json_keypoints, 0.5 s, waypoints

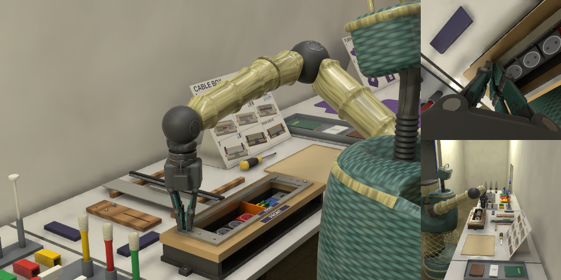R 455 243 94, 0 0 -100, -67 -75 0, 7. Base. Camera -621 964 698, 77 -57 -30, -60 -80 -2
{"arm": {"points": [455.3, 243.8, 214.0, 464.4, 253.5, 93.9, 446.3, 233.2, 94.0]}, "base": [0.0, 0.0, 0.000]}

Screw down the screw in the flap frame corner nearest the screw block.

{"arm": {"points": [444.3, 240.9, 213.8, 453.8, 238.1, 93.7, 434.1, 243.2, 93.8]}, "base": [0.5, 0.0, -0.001]}
